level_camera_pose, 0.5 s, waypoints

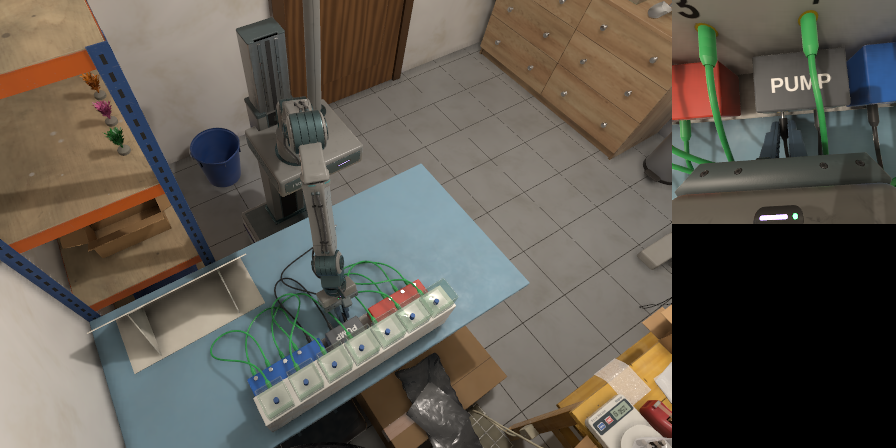R 43 1222 445, 21 92 -33, -86 1 -52, 11. Base. Camera 1266, 2 84 53, 100 -2 0
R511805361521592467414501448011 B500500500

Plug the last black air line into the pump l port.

R513805358521592467414500448000
